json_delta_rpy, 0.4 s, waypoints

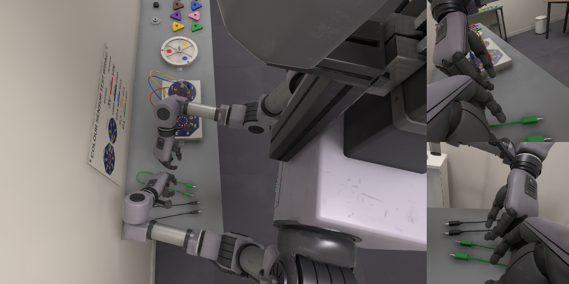R 366 -69 882, -36 7 -93, 30 95 -4, 11, tips 15 28 125, 22 65 125, 5 44 74, -11 40 66, -27 38 59. L 355 28 867, -36 -4 -93, -23 97 5, 10, tips 14 -29 124, 22 -64 126, 5 -43 74, -11 -40 66, -27 -38 60. Base. Camera 214 196 1812, 3 -38 -92, -98 -21 6

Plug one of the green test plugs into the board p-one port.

{"right": {"position": {"x": -6.2, "y": 1.1, "z": -12.9}, "rotation": {"roll": -1.4, "pitch": 14.9, "yaw": -1.5}, "thumb": {"thumb_x": 0.1, "thumb_y": 0.0, "thumb_z": 0.0}, "index": {"index_x": -0.5, "index_y": 0.1, "index_z": 0.0}, "middle": {"middle_x": 0.0, "middle_y": 0.0, "middle_z": 0.1}, "ring": {"ring_x": 0.0, "ring_y": 0.1, "ring_z": 0.4}, "little": {"little_x": -0.1, "little_y": 0.0, "little_z": -0.7}}, "left": {"position": {"x": -9.0, "y": -1.5, "z": -16.3}, "rotation": {"roll": 1.6, "pitch": 14.7, "yaw": 0.7}, "thumb": {"thumb_x": 0.2, "thumb_y": -0.2, "thumb_z": -0.5}, "index": {"index_x": -0.4, "index_y": -0.2, "index_z": 0.0}, "middle": {"middle_x": 0.0, "middle_y": 0.3, "middle_z": 0.4}, "ring": {"ring_x": -0.1, "ring_y": 0.0, "ring_z": 0.1}, "little": {"little_x": -0.3, "little_y": 0.1, "little_z": 0.1}}, "base": {"forward": 0.0, "left": -0.2, "turn_left": 0.0}}
